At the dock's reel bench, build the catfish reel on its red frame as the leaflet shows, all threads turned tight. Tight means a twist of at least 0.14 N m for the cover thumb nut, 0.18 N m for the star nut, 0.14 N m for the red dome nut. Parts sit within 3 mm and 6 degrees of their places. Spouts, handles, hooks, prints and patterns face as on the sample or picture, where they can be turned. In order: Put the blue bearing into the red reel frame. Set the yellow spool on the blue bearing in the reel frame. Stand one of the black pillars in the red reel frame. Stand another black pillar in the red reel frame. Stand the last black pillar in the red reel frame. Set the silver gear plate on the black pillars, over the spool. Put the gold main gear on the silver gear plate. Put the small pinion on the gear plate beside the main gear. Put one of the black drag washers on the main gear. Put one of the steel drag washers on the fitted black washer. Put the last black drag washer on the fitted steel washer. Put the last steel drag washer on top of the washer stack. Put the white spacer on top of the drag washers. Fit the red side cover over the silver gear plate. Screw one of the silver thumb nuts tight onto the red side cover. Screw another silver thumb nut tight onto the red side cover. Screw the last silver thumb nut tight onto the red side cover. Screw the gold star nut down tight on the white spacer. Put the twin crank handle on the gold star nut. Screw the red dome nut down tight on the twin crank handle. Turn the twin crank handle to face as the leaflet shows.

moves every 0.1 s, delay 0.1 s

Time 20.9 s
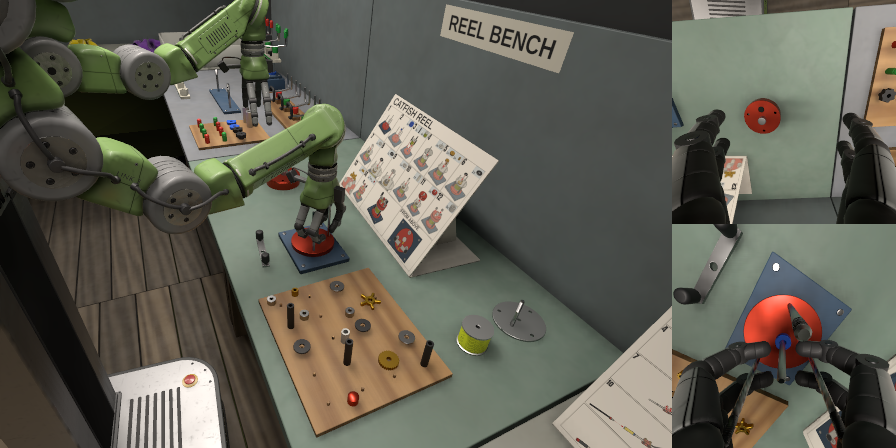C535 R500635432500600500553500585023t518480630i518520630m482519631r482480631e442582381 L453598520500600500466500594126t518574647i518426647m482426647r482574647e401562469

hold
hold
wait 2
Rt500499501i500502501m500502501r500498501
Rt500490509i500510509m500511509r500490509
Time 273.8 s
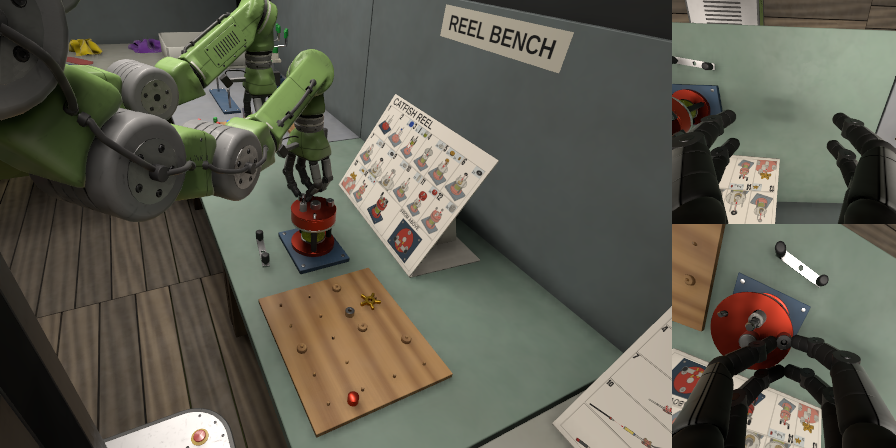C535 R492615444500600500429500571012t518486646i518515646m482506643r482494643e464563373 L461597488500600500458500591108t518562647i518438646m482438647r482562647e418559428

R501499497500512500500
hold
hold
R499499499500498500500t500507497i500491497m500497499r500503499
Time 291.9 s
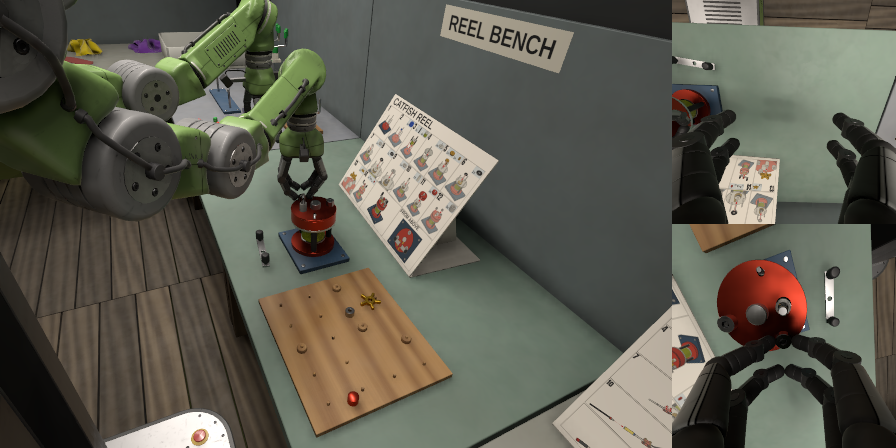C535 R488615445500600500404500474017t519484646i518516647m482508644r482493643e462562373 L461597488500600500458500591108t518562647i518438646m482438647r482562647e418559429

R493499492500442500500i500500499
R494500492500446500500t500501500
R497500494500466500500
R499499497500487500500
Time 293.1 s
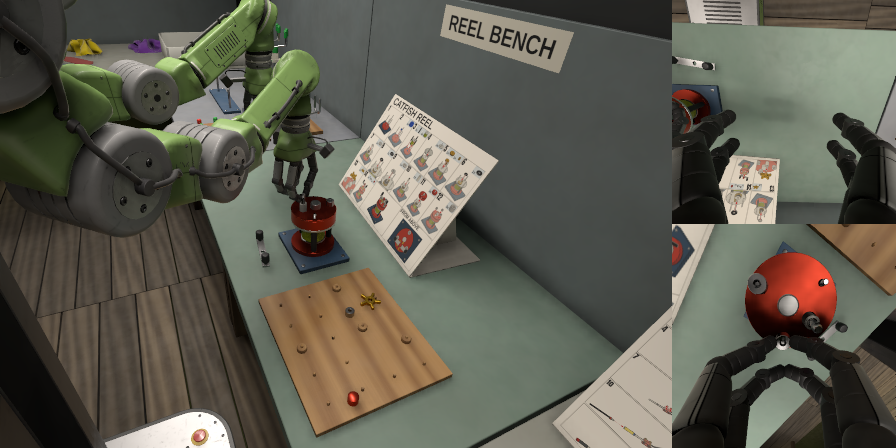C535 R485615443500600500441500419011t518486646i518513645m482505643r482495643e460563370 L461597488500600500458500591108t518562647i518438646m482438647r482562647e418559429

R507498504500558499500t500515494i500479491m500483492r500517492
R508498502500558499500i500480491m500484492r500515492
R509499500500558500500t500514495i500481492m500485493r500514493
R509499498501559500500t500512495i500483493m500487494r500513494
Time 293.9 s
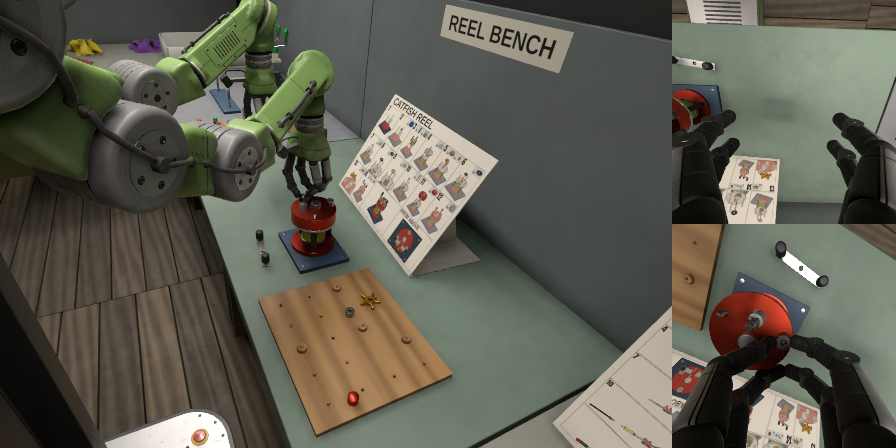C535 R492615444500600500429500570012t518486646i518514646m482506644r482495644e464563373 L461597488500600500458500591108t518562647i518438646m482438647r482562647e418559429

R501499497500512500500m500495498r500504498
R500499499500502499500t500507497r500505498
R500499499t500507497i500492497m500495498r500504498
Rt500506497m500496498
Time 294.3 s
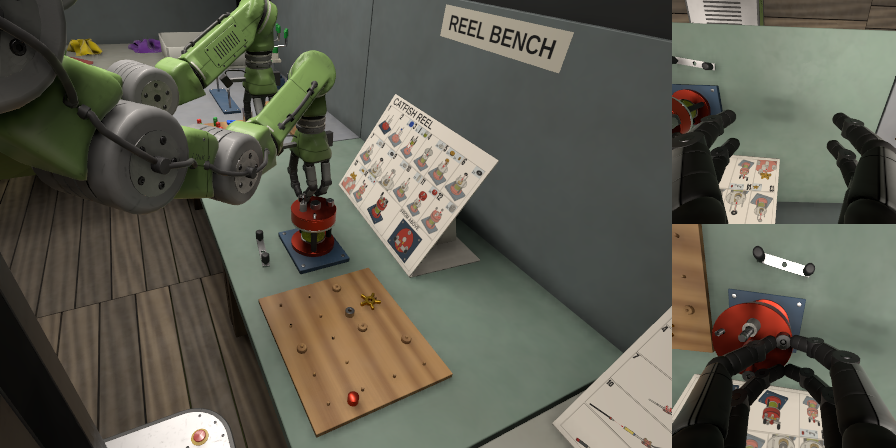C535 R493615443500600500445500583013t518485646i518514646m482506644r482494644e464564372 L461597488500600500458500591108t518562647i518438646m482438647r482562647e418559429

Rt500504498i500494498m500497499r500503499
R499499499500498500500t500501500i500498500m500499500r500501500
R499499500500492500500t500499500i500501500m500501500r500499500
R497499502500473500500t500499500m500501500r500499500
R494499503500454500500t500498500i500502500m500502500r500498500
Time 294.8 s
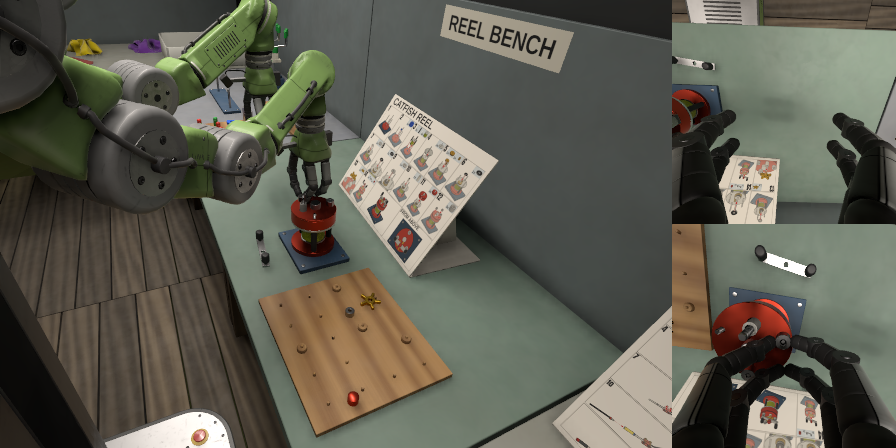C535 R493615444500600500440500580015t518484646i518515646m482507645r482493645e464564372 L461597488500600500458500591108t518562647i518438646m482438647r482562647e418559429

R491499503500444500500t500499500
R490500501500442500500
R490499499500442500500t500501500m500504500r500496500
R490499497500442500500m500506501r500494501
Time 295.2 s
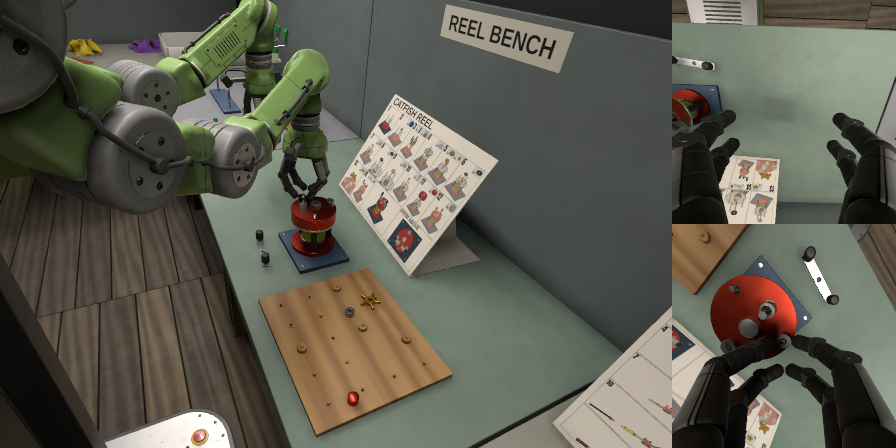C535 R490615445501600500401501517018t518483646i518517646m482509645r482492645e463562373 L461597488500600500458500591108t518562647i518438646m482438647r482562647e418559429

R491499496500442500500m500506501r500494501
R492500494500442501500r500495501
R493499493500442501500r500497501
R494499492500446500500
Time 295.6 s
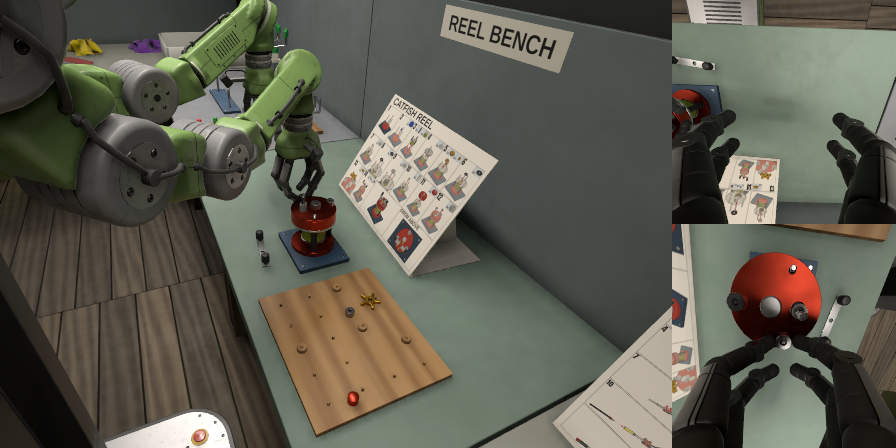C535 R486615444500600500423500436017t518483646i518517646m482515646r482486645e461563372 L461597488500600500458500591108t518562647i518438646m482438647r482562647e418559429

R497499493500465500500
Rm500501500
Rm500501501
R499500499
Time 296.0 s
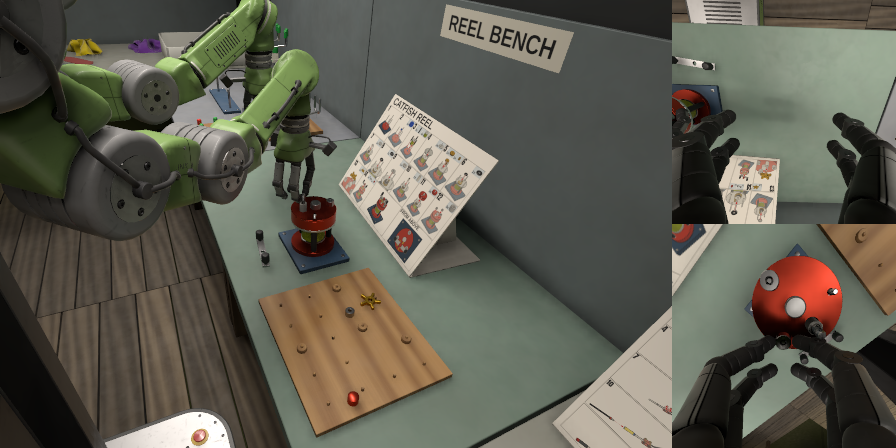C535 R485615442500600500466500406017t518483646i518517647m482515646r482484646e460563370 L461597488500600500458500591108t518562647i518438646m482438647r482562647e418559429

Rt500502500i500497500m500499501r500502501
R499499499500502500500t500503499i500496499m500496499r500503499
R500499500500507499500t500511496i500484494m500484494r500515494
R502499502500527499500t500518492i500474487m500474487r500525487
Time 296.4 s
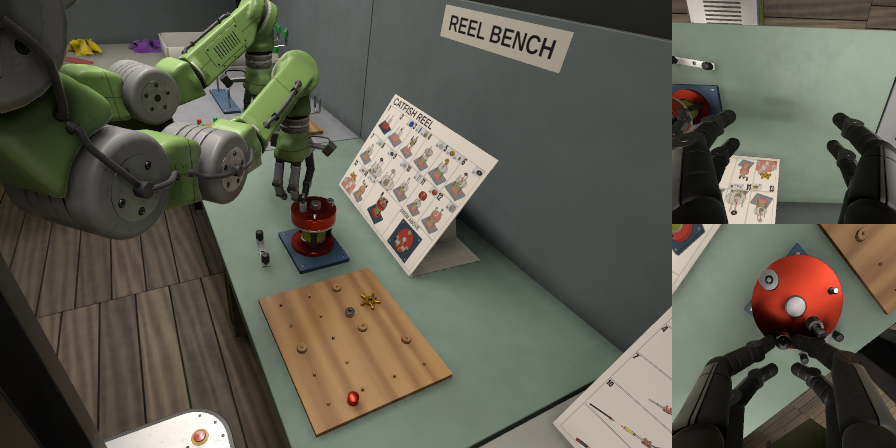C535 R485615442500600500464500407015t518484646i518516647m482515647r482485647e460563370 L461597488500600500458500591108t518562647i518438646m482438647r482562647e418559429

R504499504501547500500t500519491i500472486m500476487r500524487
R506499505501556500500i500474487m500483491r500517491
R507499504500558500500t500517493i500477489m500486493r500514493
R508499502500558500500t500515493i500479490m500487494r500513494
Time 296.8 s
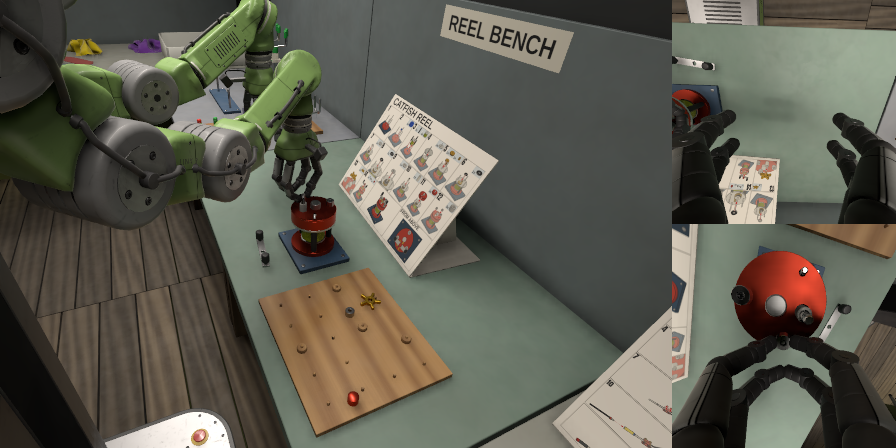C535 R486615444500600500419500442011t518486646i518513646m482505643r482495642e461563372 L461597488500600500458500591108t518562647i518438646m482438647r482562647e418559429

R509499500500558500500t500515494i500480491m500488495r500512495
R509499498500558500500t500514494m500489495r500511495
R508498496500558499500t500513495i500482492m500490495r500510496
R507499494500558499500t500512495i500483493m500492496r500508496
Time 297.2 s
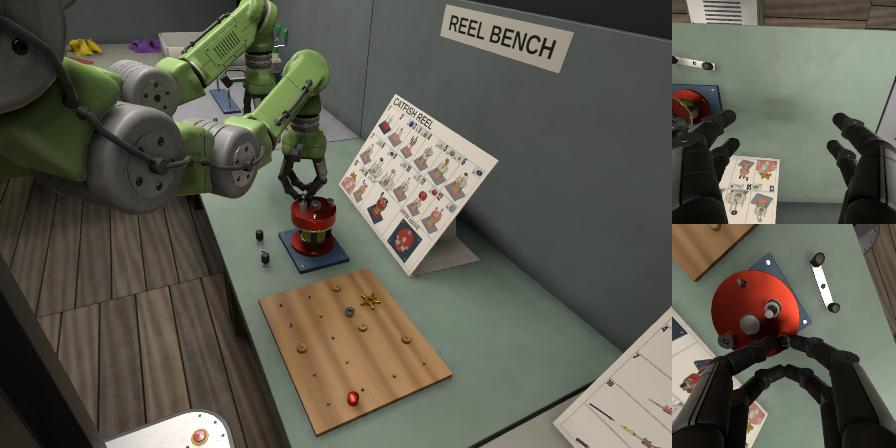C535 R490615445500600500403500524011t518486646i518514646m482506643r482494643e463563373 L461597488500600500458500591108t518562647i518438646m482438647r482562647e418559429

R506499493501554500500t500511496i500485494m500493497r500507497
R504499495501534500500t500510496i500486495m500495498r500506498
R501499497500513500500i500487495r500505498
Rt500509496i500488495m500496498r500504498
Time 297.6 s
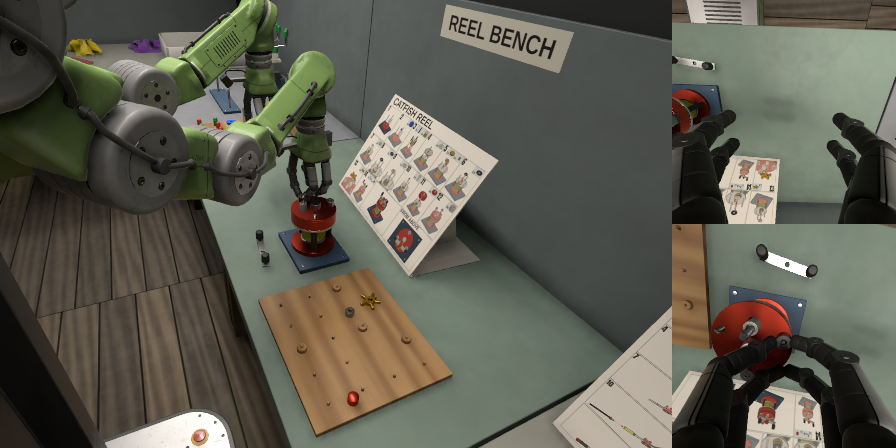C535 R493615443500600500443500582012t518486646i518514646m482506644r482494643e464565372 L461597488500600500458500591108t518562647i518438646m482438647r482562647e418559429

Rt500508497i500489496m500497499r500503499
Rt500506498i500492497m500498499r500502499
R499499499500498500500t500502499i500497499m500499499r500501499
R499499500500492500500t500500499i500501500m500500499r500499500
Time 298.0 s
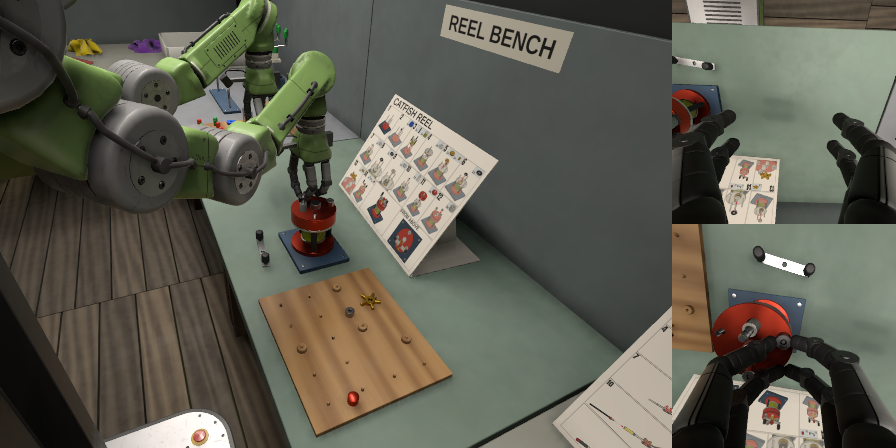C535 R493615443500600500444500583013t518485646i518514646m482507644r482493644e464564372 L461597488500600500458500591108t518562647i518438646m482438647r482562647e418559429

R497499502500473500500t500499500i500501500m500501500r500499500
R494499503500454500500t500498500i500502500m500502500r500498500
R491499503500444500500
R490500501500442500500
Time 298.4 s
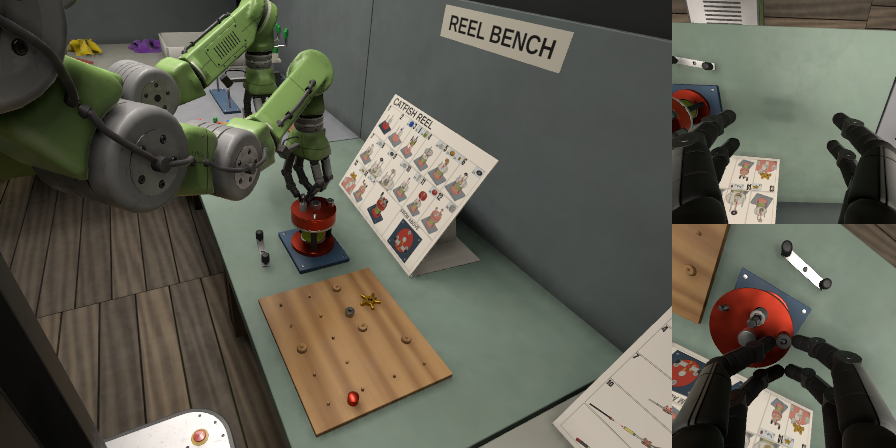C535 R491615445500600500412500548017t518483646i518517647m482508644r482492644e464563373 L461597488500600500458500591108t518562647i518438646m482438647r482562647e418559429

R490499500501442500500t500501500m500504501r500496501
R490499497500442500500t500501500m500506502r500494502
R491499496500442500500m500506502r500494502
R492500494500442500500
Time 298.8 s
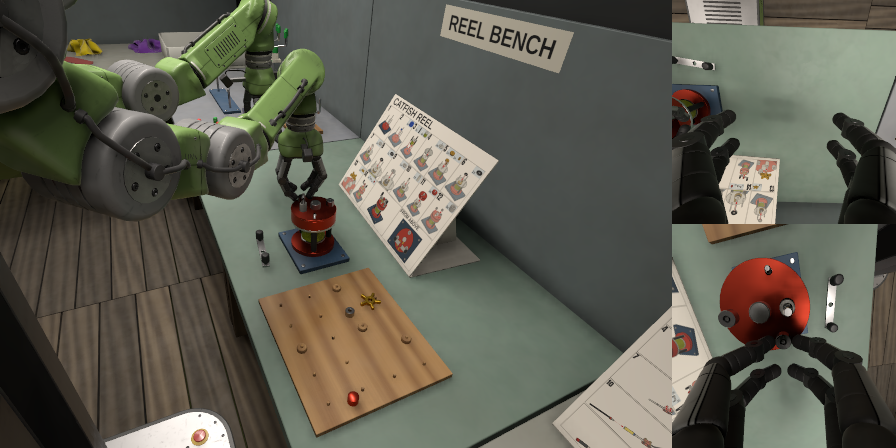C535 R487615445500600500407500464017t518483647i518517647m482512645r482488645e462563373 L461597488500600500458500591108t518562647i518438646m482438647r482562647e418559429

R493499492500442500500r500498501
R494499492500446500500m500502501r500498501
R497499494500466500500
R499499497500487500500
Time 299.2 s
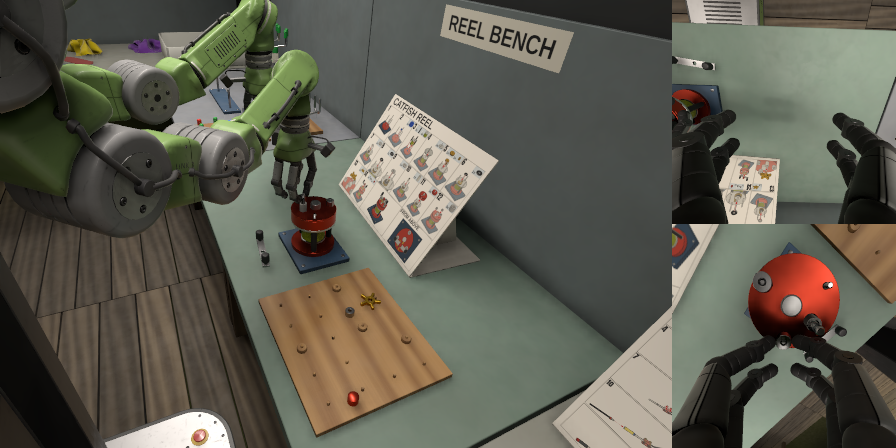C535 R485615442500600500461500408017t518483647i518517647m482516646r482484646e460563370 L461597488500600500458500591108t518562647i518438646m482438647r482562647e418559429

hold
hold
R499500499500503500500t500503500i500497500m500498500r500502500
R500499499500508500500t500503499i500495499m500495499r500504499
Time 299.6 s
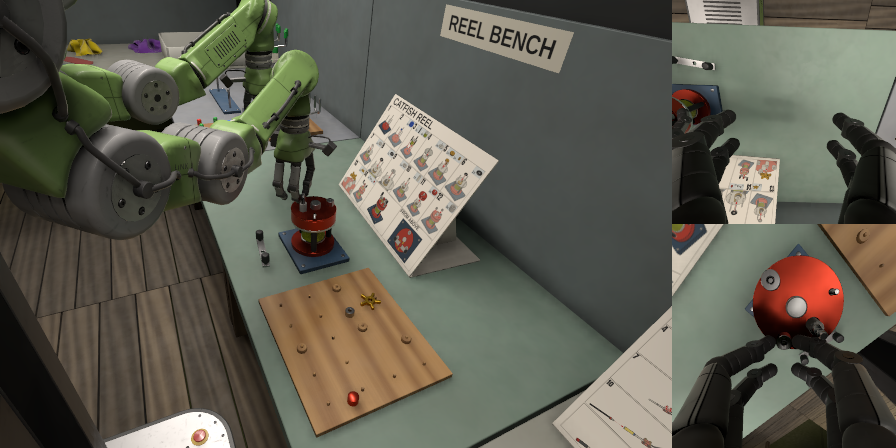C535 R485615442500600500466500406017t518484646i518517647m482516646r482484646e460563370 L461597488500600500458500591108t518562647i518438646m482438647r482562647e418559429

R501499502500527500500t500511496i500484494m500484494r500516494
R504499504500547500500t500519490i500473486m500474486r500526486
R506499505501556500500t500520490i500473486m500476487r500524487
R507499504501558500500t500518492i500475488m500483492r500517492
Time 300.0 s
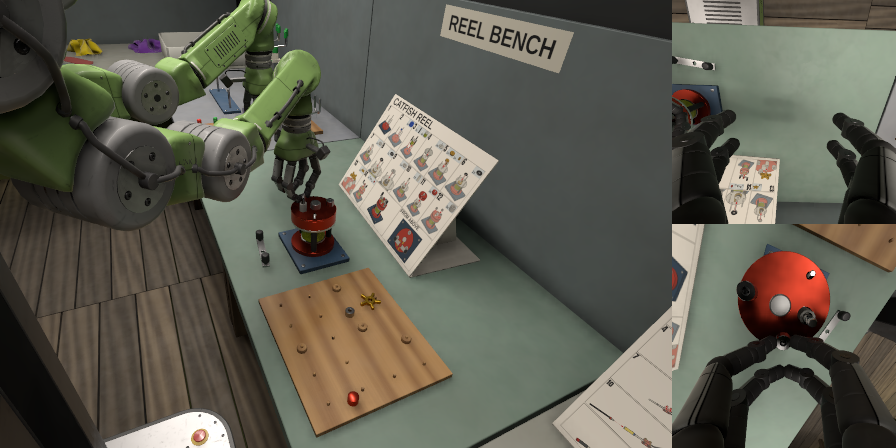C535 R486616444500600500425500433011t518486646i518514646m482505642r482495642e461563371 L461597488500600500458500591108t518562647i518438646m482438647r482562647e418559429

R508498502500558500500t500516493i500477489m500485493r500514493
R509498500500558500500i500478490m500486494r500514494
R509498498500558499500t500515494i500479491m500488494r500512494
R508498496500558499500t500513495i500481492m500489495r500511495
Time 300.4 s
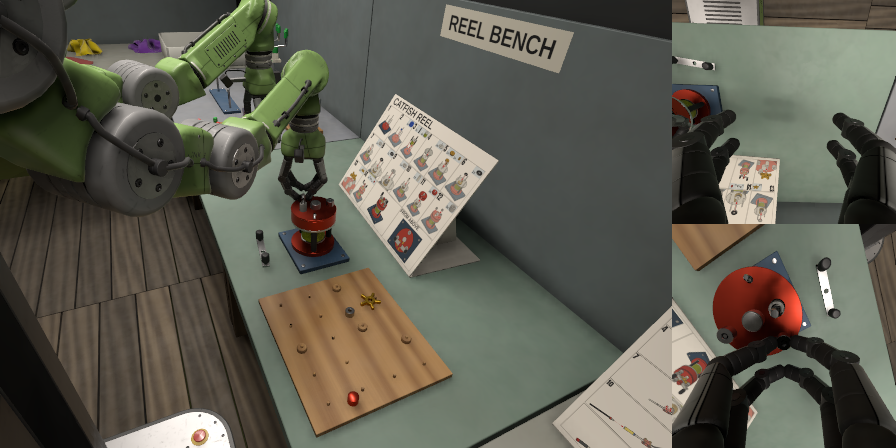C535 R490616445500600500401500513011t518486646i518514646m482505643r482494643e463563373 L461597488500600500458500591108t518562647i518438646m482438647r482562647e418559428

R507499495500558500500t500512495i500482492m500491495r500509495
R506499494500554500500t501511496i500484494m500493497r500507497
R503499495500534500500t501510497i500487495m500495498r500505498
R501499497500513500500t500509496i500488495m500496498r500504498
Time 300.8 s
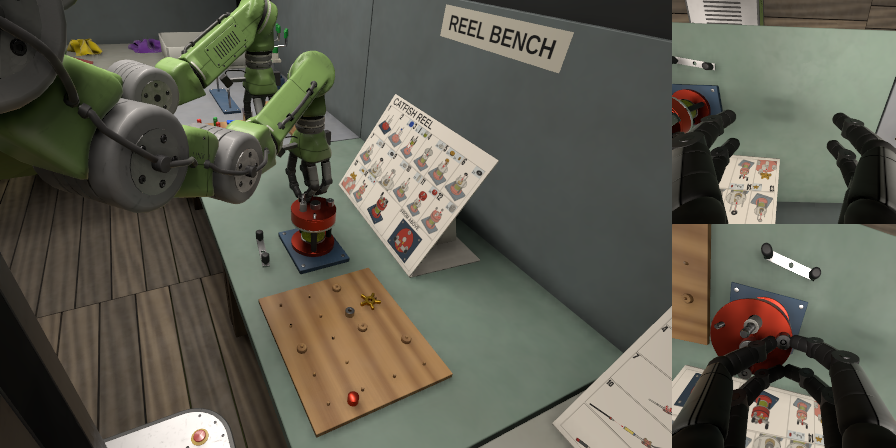C535 R493615444500600500440500580012t518486646i518514646m482506643r482494643e464564373 L461597488500600500458500591108t518562647i518438646m482438647r482562647e418559429

Rt500508497i500490496m500497499r500503499
Rt500506497i500492497m500499499r500501500
Rt500504498i500494498m500499500r500501500
R499499499501498500500t500502500i500498500m500499500r500501500
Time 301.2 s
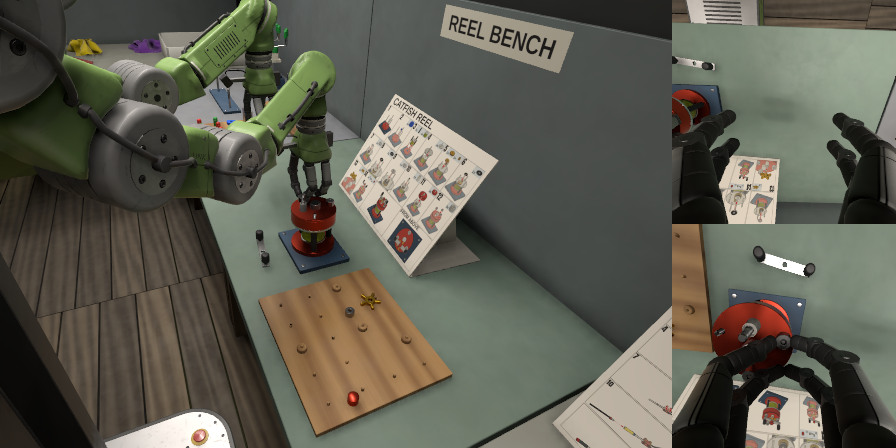C535 R493615443500600500444500583013t519485647i518514646m482507644r482493644e465564372 L461597488500600500458500591108t518562647i518438646m482438647r482562647e418559429

R499499499501493500500t500500501i500501500m500500499r500500499
R497499502500473500500t500499500i500501500m500501500r500499500
R494499504500453500500t500498500i500502500m500502500r500498500
R491499503500444500500t500498499r500498500
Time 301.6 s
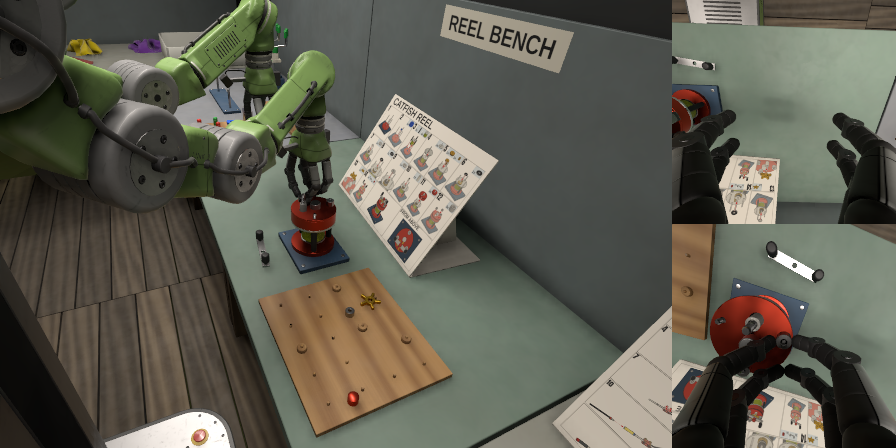C535 R492615444500600500424500565016t519484647i518516647m482508644r482492644e464564373 L461597488500600500458500591108t518562647i518438646m482438647r482562647e418559429

R490500501500442500500
R490499500500442500500t500500499m500504501r500496501
R490499497500442500500m500506502r500495502
R491499495500442500500m500506502r500494502
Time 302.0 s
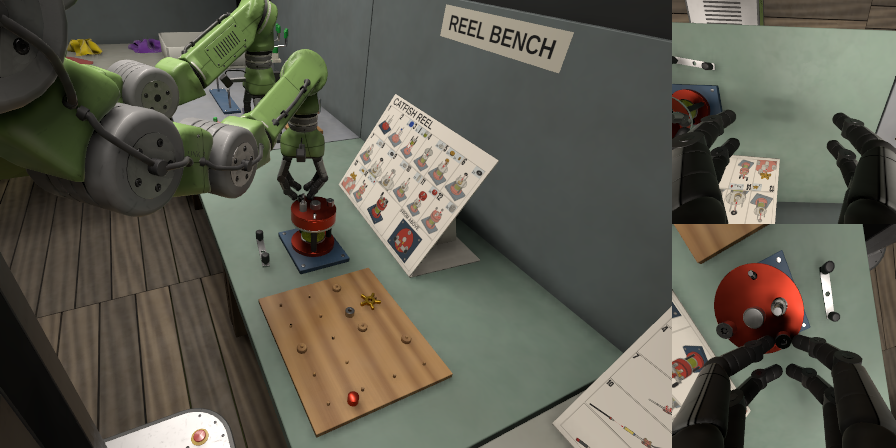C535 R488615445500600500401500485018t519483646i518517647m482510645r482489644e463562373 L461597488500600500458500591108t518562647i518438646m482438647r482562647e418559429

R492499494501442500500m500505502
R493499493501442500500m500503501r500497501
R494499492500446500500
R497499494500466500500
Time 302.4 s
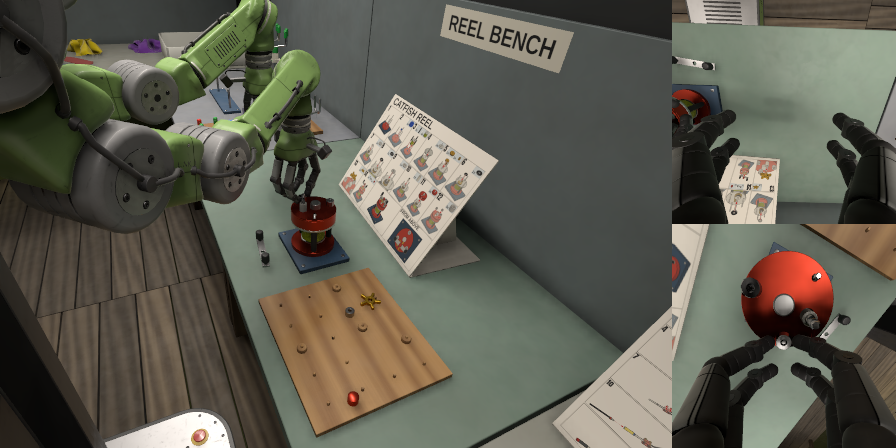C535 R485615443500600500447500415018t519483646i518517647m482516647r482485646e461563371 L461597488500600500458500591108t518562647i518438646m482438647r482562647e418559429

R499500496500487500500t500500501m500501500
hold
Rr500499500
R499499499t500503500i500497500m500497500r500502500
R499499499500502500500t500504499i500495499m500495499r500504499
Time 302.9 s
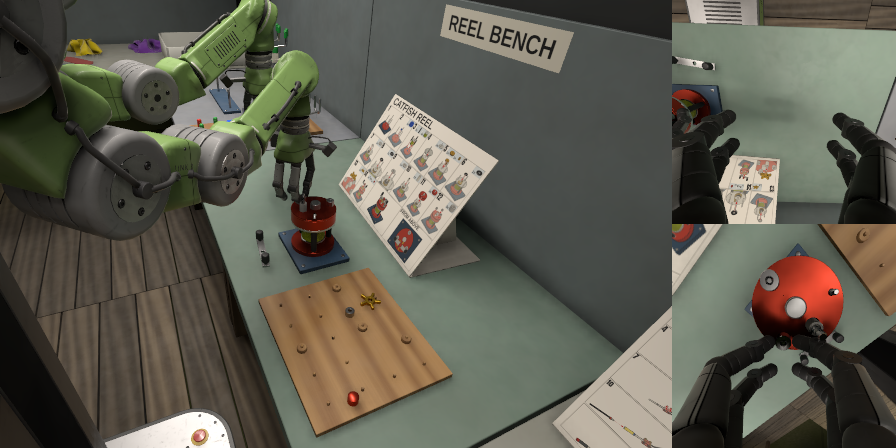C535 R485615442500600500466500406018t519483647i518517647m482517647r482484646e460563369 L461597488500600500458500591108t518562647i518438646m482438647r482562647e418559429

R500499500500508500500t500511496i500484494m500485494r500515495
R501499502500527500500t500517492i500476488m500477488r500523489
R504499505500546500500i500477489m500481491
R506498505500556500500t500515494i500480491m500488495r500512495
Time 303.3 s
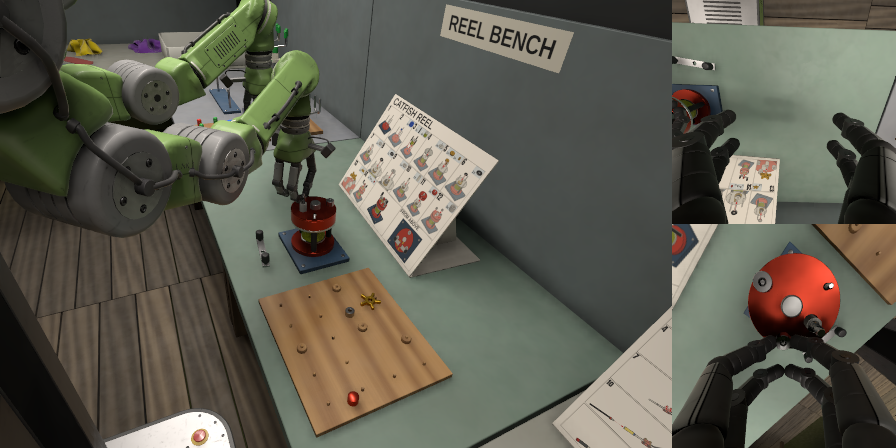C535 R485616443500600500449500414012t518485646i518514646m482506643r482494643e460563370 L461597488500600500458500591108t518562647i518438646m482438647r482562647e418559429

R507498504500558499500t500513495i500482492m500490496r500510496
R508498502500558499500i500483493m500491496r500509496
R509498500501559500500t500511496i500484494m500493497r500507497
R509498498501559500500t500510496i500486495m500495498r500505498
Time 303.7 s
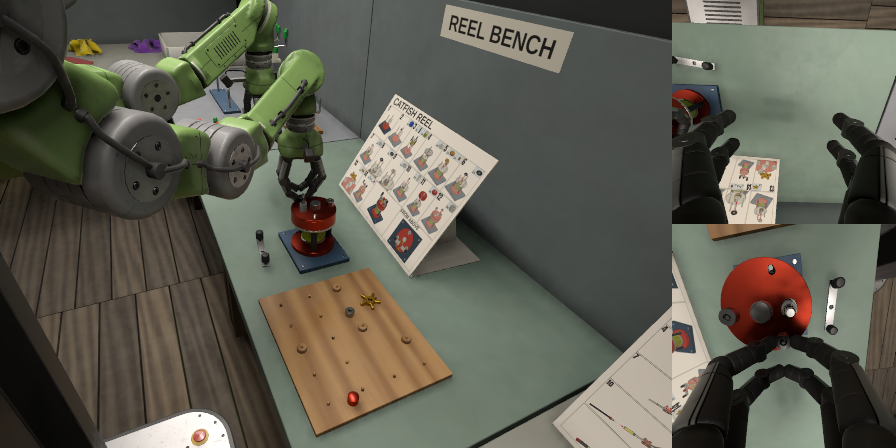C535 R488616445500600499402500480012t518486646i518514646m482506643r482494643e462563373 L461597488500600500458500591108t518562647i518438646m482438647r482562647e418559429

R508498496500558500500t501508497i500488496m500497499r500503499
R507499494500558500500t501507497i500490496m500499499r500502499
R506499493500554500500t501506498i500492497m500500501r500500499
R503500494500535500500t501505498i500493497m500501500r500499500
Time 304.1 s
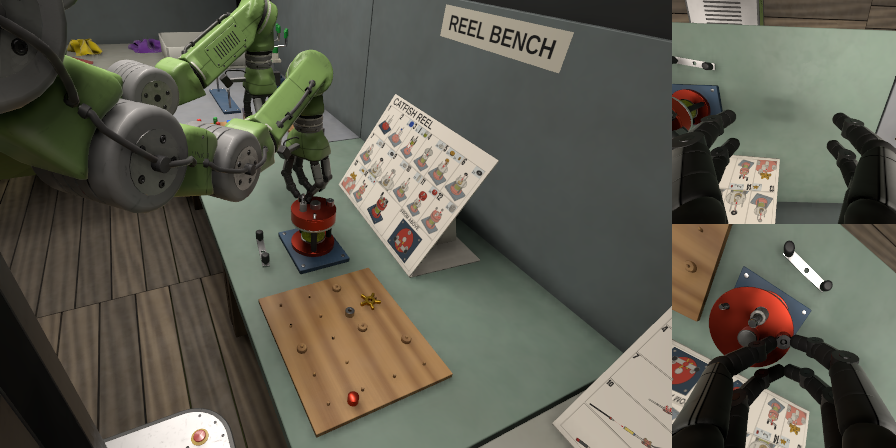C535 R492615444500600500422500562013t518486647i518515647m482506644r482493644e464564373 L461597488500600500458500591108t518562647i518438646m482438647r482562647e418559429

R500499497m500501501
Ri499493498
Ri499492497m500499500r500501500
Ri499493498
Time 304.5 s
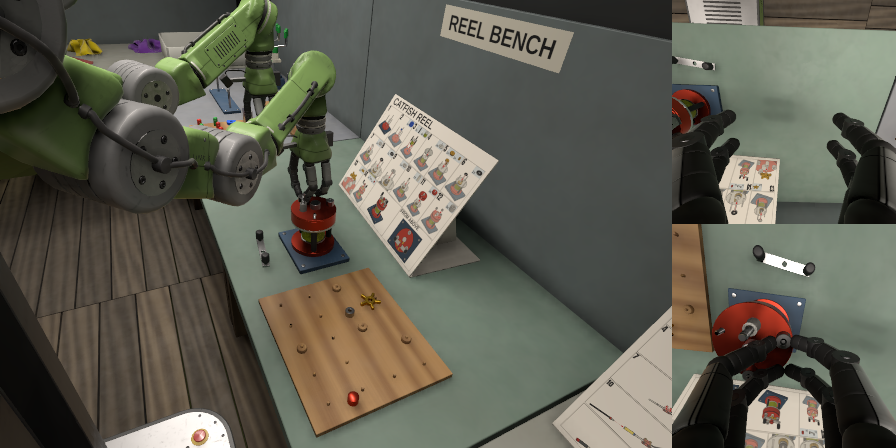C535 R493615443500600500444500583013t518485647i518515647m482508645r482492644e464565372 L461597488500600500458500591108t518562647i518438646m482438647r482562647e418559428

R499499499500498500500t500502500i500498500m500499500
R499499499500493500500t500499500i500501500m500501500r500499500
R496499501500474500500t500499500i500502500m500502500r500498500
R493499503500453500500t500498500i500502500m500503500r500497500
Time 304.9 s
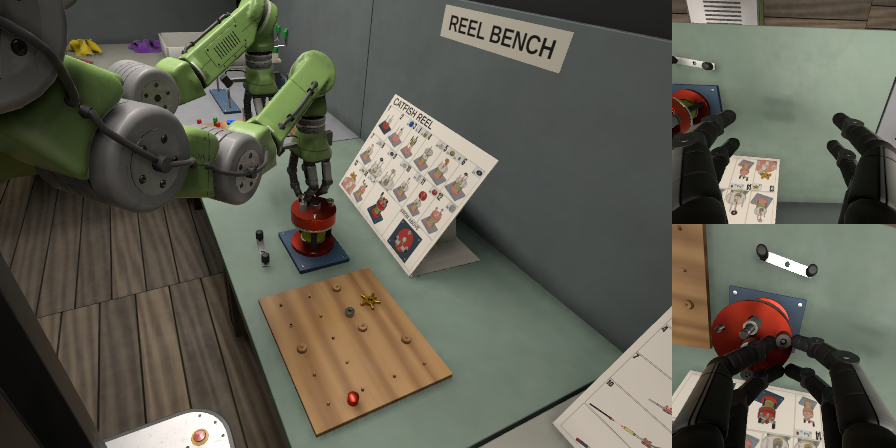C535 R493615444500600500437500577015t518484647i518516647m482508645r482492644e464564372 L461597488500600500458500591108t518562647i518438646m482438647r482562647e418559429

R492499503500444500500
R491499502500443500500
R490499500500442500500m500504501r500497501
R490500498500442500500m500505502r500495502
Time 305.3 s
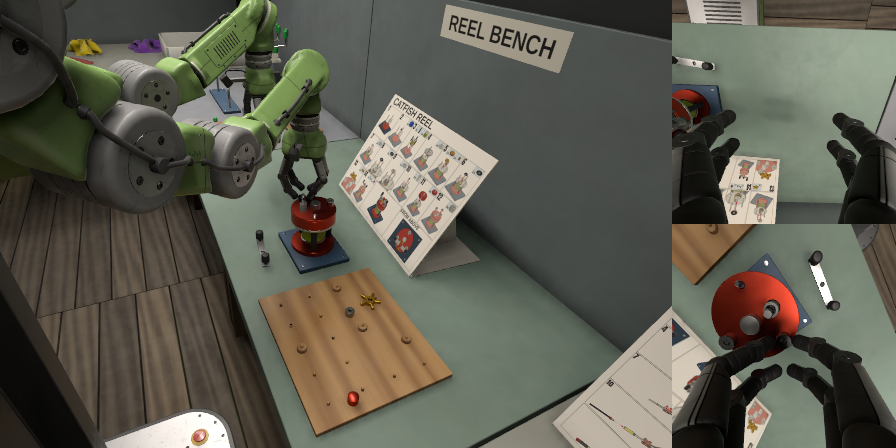C535 R489615445500600500400500506018t518483647i518517647m482510645r482490644e463563373 L461597488500600500458500591108t518562647i518438646m482438647r482562647e418559429

R491500495500442500500m500505502r500495502
R492499494501442500500m500504501r500496502
R493499492500442500500r500497501
R494499491500446500500
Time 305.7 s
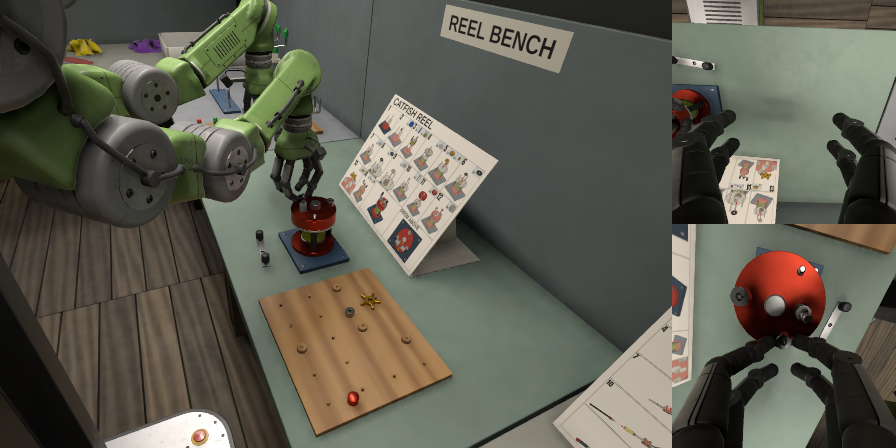C535 R486615444500600500430500428018t518483647i518517647m482516647r482485646e461563372 L461597488500600500458500591108t518562647i518438646m482438647r482562647e418559429

R497499494500465500500
hold
hold
hold
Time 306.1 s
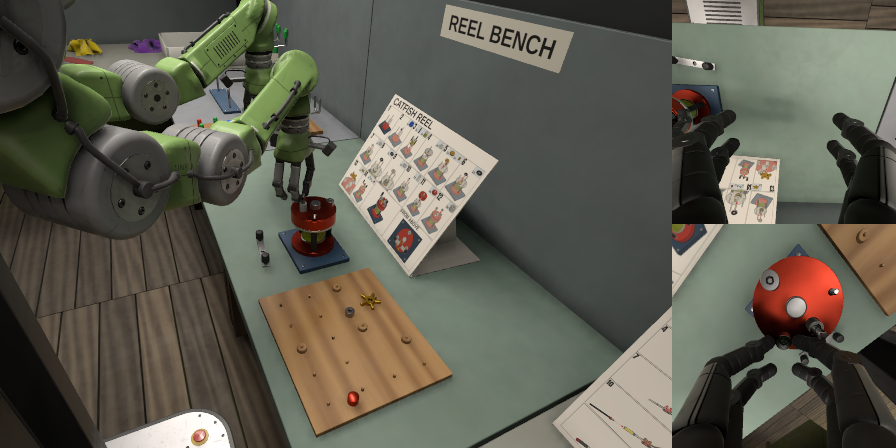C535 R485615442500600500466500406018t518483647i518517647m482517647r482483647e460563370 L461597488500600500458500591108t518562647i518438646m482438647r482562647e418559429

R499499499500502500500t500502499i500497499m500499499r500502499
R499499499500507500500t500508497i500489496m500490497r500510497
R501499502500527500500t500503500i500497500m500498500r500502500
R504499505500547500500t500505498i500493497m500495498r500505498
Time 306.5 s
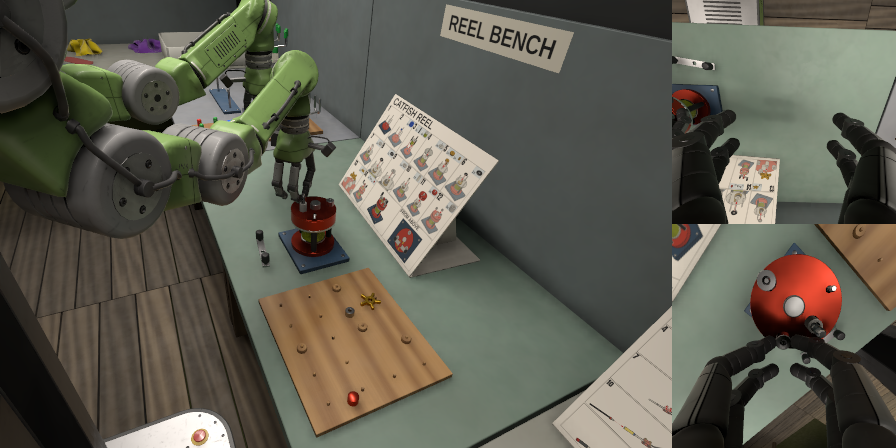C535 R485615443500600500457500410013t518485646i518514646m482512645r482488645e460563370 L461597488500600500458500591108t518562647i518438646m482438647r482562647e418559429

R506499505500556500500t501513494i500482492m500486493r500514493
R507499504501558500500t501520490i500472485m500477487r500524487
R508498502501558500500t501518492i500475488m500482491r500518491
R509498499500558500500m500486493
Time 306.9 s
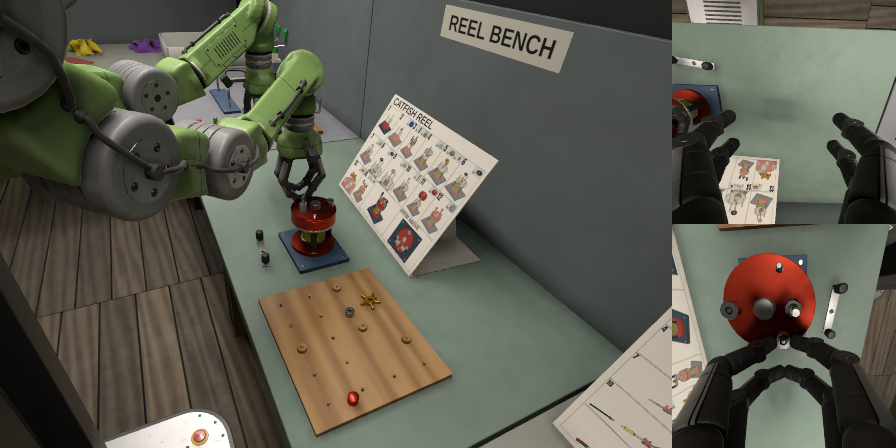C535 R487615446500600500405500470011t518486646i518513646m482506642r482495642e462563373 L461597488500600500458500591108t518562647i518438646m482438647r482562647e418559429

R510499496500559500500t501517493i500477490m500487494r500513494
R509499494500559499500t501516493i500478490
R507503491499558500500t500509496i500485493m500491496r500509496
R506504490500555500500t501507497i500486494m500492497r500508497
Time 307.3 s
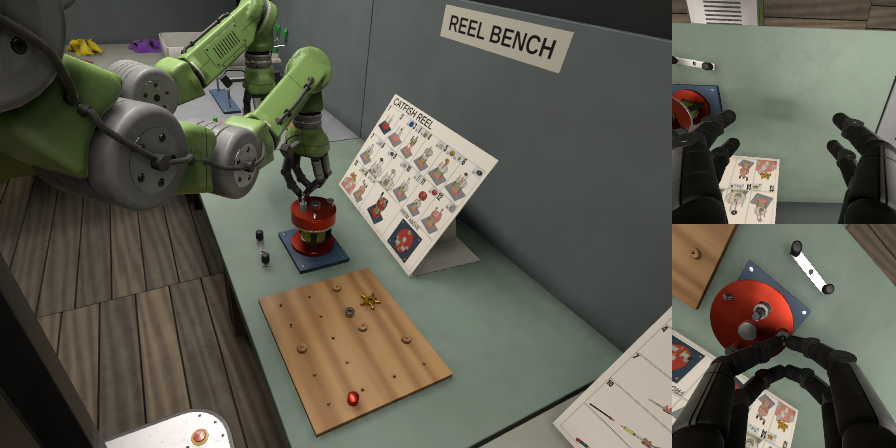C535 R492614445501600500415500553002t518491644i518510645m482506642r482495643e464563373 L461597488500600500458500591108t518562647i518438646m482438647r482562647e418559428

R503504492500535500500t501505498i500489495m500495498r500505498
Rt502503499i500491497m500497499r500503499
R497505496499502500500t502502499i500493497m500498499r500502499
Rt502501500i500495498m500499500r500501500
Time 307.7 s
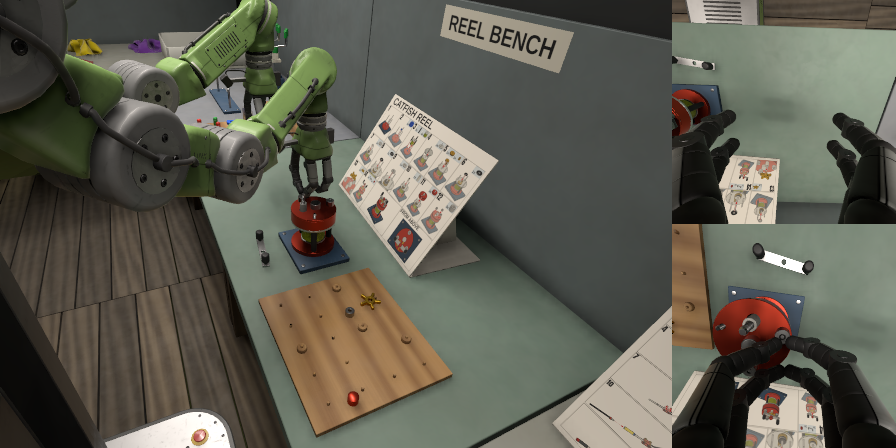C535 R494614444501600501444500583003t517491644i518510645m482507643r482494643e465564373 L461597488500600500458500591108t518562647i518438646m482438647r482562647e418559429

Rt501500500i500496499m500501500r500499500
R497504495i500497499
R497502496500499501500t501498501i500499500m500503501r500497501
R497501496500498501500t501493501i500505501m500508502r500492502
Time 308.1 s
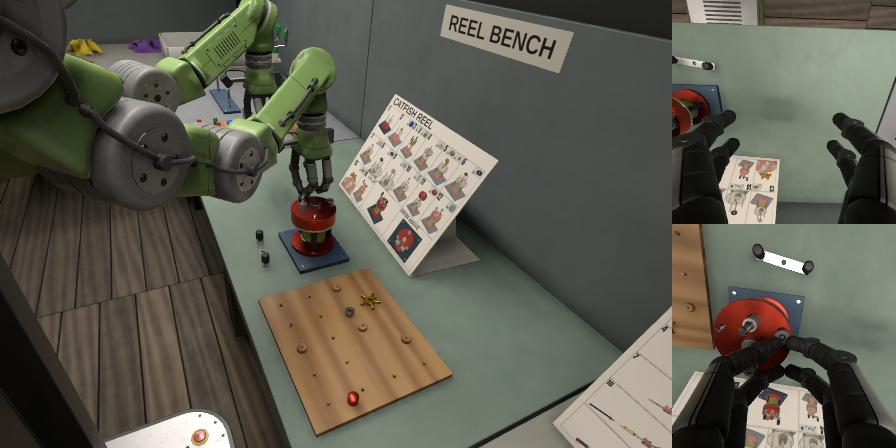C535 R493614444501600500445500583003t518490644i518510644m482508643r482493644e465564373 L461597488500600500458500591108t518562647i518438646m482438647r482562647e418559428

R497500496500497500500t501491502i500509502m500511503r500489503
R497500497500492500500t501490502i500510502r500490502
R496500501500473500500i500509502
R494499504500453500500t500498501i500504501
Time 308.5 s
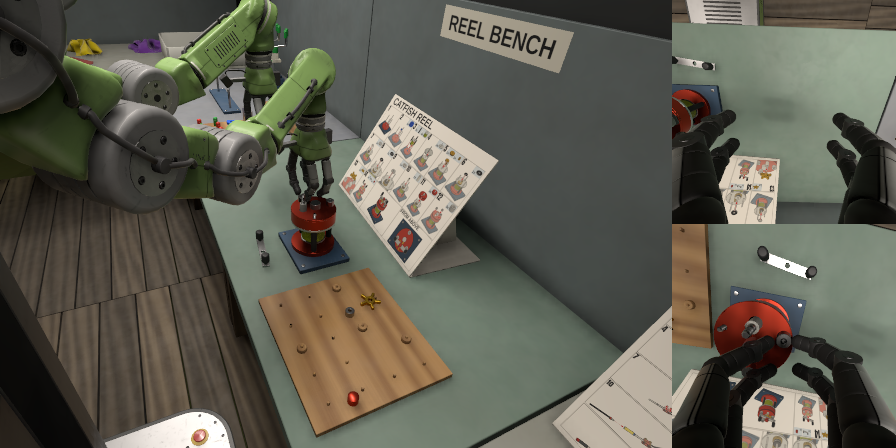C535 R493614444500600500436500577020t519481646i518518646m482518646r482482646e464564372 L461597488500600500458500591108t518562647i518438646m482438647r482562647e418559428

R492499504500444500500i500501500
R491499502500442500500
R490499499500442500500
R490499497501442500500
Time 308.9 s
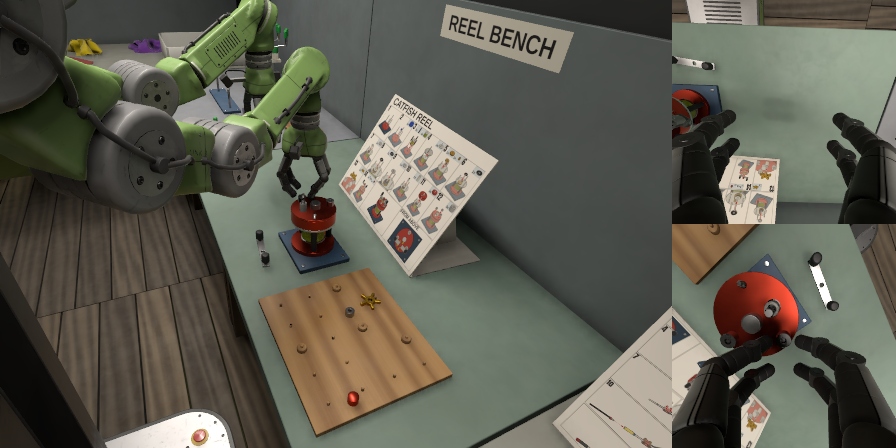C535 R489614446500600500400500505023t519480647i518520647m482519646r482481646e463562374 L461597488500600500458500591108t518562647i518438646m482438647r482562647e418559429

R491499495501442500500
R492499494500442500500
R493499493500443500500
R495500492500446500500
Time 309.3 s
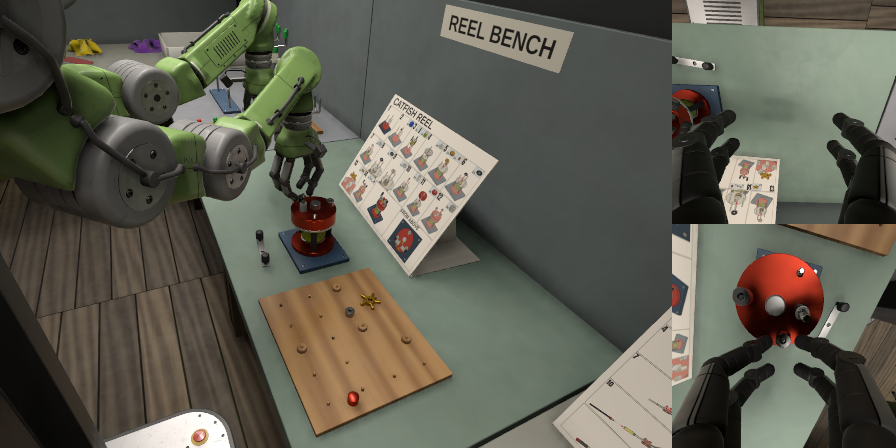C535 R486614444500600500431500428023t519480647i518520647m482519646r482481646e461563372 L461597488500600500458500591108t518562647i518438646m482438647r482562647e418559428

R497500494500466500500
R498499497500488500500
R499499498
hold
